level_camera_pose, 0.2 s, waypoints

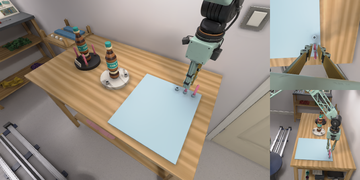R 254 477 444, 0 100 0, 68 0 73, 26. Camera 567, -2 76 64, 100 3 0
R564619361500600500568500573026

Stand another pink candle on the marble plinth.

R564619361500600500568500573008
